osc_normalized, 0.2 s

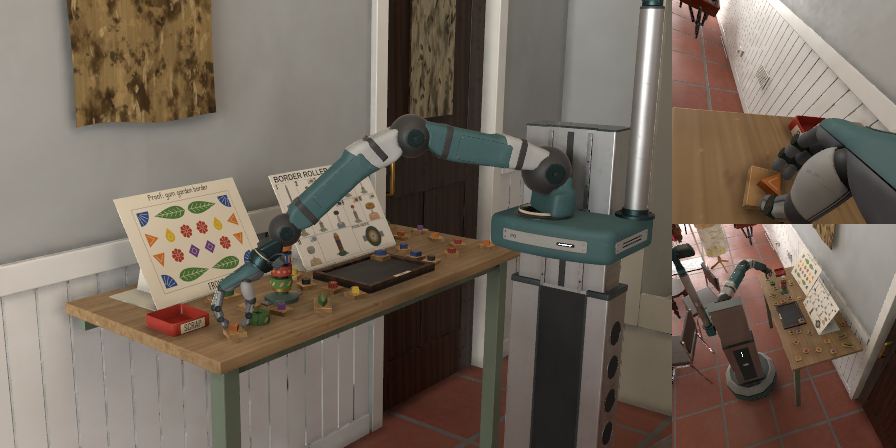R 641 -455 33, 9 8 -99, 66 -75 0, 29, tips 15 25 124, 24 69 125, 6 69 125. Base. Camera 1841 895 674, -73 -64 -23, -66 75 0

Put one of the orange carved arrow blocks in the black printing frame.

[0.003, -0.001, -0.019, 0.000, 0.000, 0.000, 0.40, 0.000, 0.000, 0.000, 0.000, 0.000, 0.000, 0.000, 0.000, 0.000, 0.000, 0.000, 0.000]
